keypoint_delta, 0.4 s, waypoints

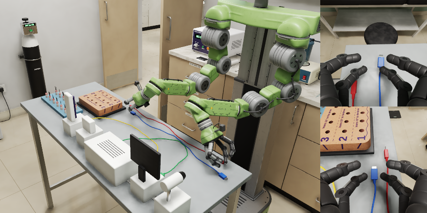R -126 742 1401, -48 70 54, 74 0 67, 44, tips 18 -30 131, 18 30 131, -18 21 146, -18 -21 146. L 279 739 933, 46 69 -55, -77 1 -63, 44, tips 18 30 130, 18 -30 130, -18 -21 147, -18 21 147. Base. Camera 799, 1 47 88, 100 -3 0

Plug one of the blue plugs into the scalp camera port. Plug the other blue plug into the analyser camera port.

R505527495501500500501499500t500500500i500500500m500500500r500500500 L493528483494500500491501489t500500500i500500500m500500500r500500500 B500500500
